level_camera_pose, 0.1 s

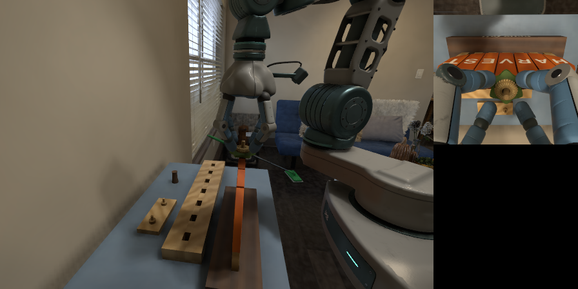R 59 144 423, 0 100 0, -80 0 -60, 42, tips 0 -31 157, 31 0 157, 0 31 157, -31 0 157. Base. Camera 405, 1 34 94, 100 -1 0
R515536356500600500420500440042t500500500i500500500m500500500r500500500 B500500500

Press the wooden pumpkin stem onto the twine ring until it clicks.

R515533356500600500420500440043i501500500
